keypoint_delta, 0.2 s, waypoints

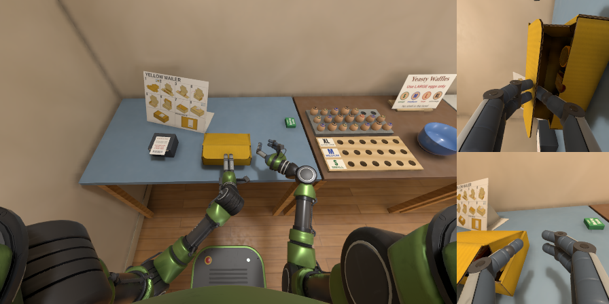R 176 633 485, -22 24 94, 97 5 22, 29, tips 0 -24 146, 12 23 146, -12 22 146. L 0 640 414, -3 1 100, 0 100 -1, 0, tips 0 9 146, 12 -8 146, -12 -7 147. Base. Camera 1592, 0 82 57, 100 0 0

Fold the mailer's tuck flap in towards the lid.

R474450589474576446470591451t500501500i500500500m500500500 L500501501500504500500495500t500492497i500506498m500509496 B500500500
